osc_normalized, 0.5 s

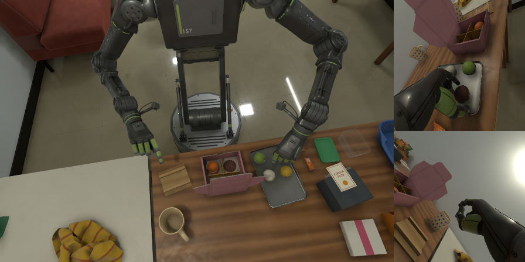R 518 -205 145, 76 12 -63, 51 49 71, 0, tips 33 78 94, 29 110 121, 5 40 64, -10 37 59, -22 37 55. L 493 275 28, -4 3 -100, -76 65 5, 38, tips 15 -10 124, 15 -84 125, 6 -43 74, -10 -40 66, -21 -39 59. Base. Camera 795 -14 876, -45 -3 -89, 5 100 -6

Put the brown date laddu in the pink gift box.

[0.000, 0.000, 0.000, 0.000, 0.000, 0.000, 1.00, 0.000, 0.000, 0.000, 0.000, 0.000, 0.000, 0.000, 0.000, 0.000, 0.000, 0.000, 0.000, 0.000, 0.000, 0.000, -0.002, -0.002, -0.003, 0.000, 0.000, 0.000, 0.54, -0.001, -0.067, -0.002, 0.000, 0.072, 0.000, 0.000, 0.000, 0.000, 0.000, 0.000, 0.000, 0.000, 0.000, 0.000, 0.000, 0.000, 0.000]
